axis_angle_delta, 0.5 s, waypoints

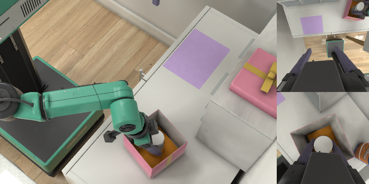R 631 -7 65, 26 27 -93, 72 -70 0, 55. L 453 257 351, 0 0 -100, 0 -100 0, 80. Camera 824 -370 1150, -27 38 -89, 80 61 1

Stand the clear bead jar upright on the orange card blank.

right position: 0.0 0.0 -1.0; rotation: -0.11 -0.46 -0.88 0.4; gripper: 7.1
left position: 0.0 0.0 0.0; rotation: 0.25 -0.95 0.18 0.1
